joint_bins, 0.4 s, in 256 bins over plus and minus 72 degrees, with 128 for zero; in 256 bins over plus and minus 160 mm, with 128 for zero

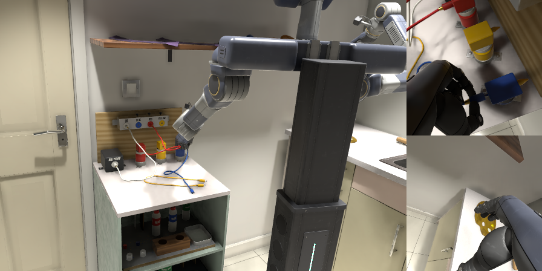R joints 93 101 -42 90 100 -100 7, 371 -440 538, 0 0 -100, 100 0 0, 96, tips 15 -12 123, 21 106 124, 4 106 125, -13 107 122, -28 104 102. L joints 15 52 -53 48 16 -86 139, 641 225 78, 40 -22 -89, 27 -90 34, 0, tips 17 -36 105, 19 -57 107, 7 -45 63, -10 -43 56, -22 -41 51. Torso joints 709. Base. Camera -856 519 640, 92 -24 -31, -23 -97 6

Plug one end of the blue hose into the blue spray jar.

127 128 127 128 128 128 128 255 128 128 128 128 128 128 128 128 128 128 128 128 128 128 128 124 132 130 118 129 132 126 0 128 128 128 128 128 128 128 128 128 128 128 128 128 128 128 128 128 128 128
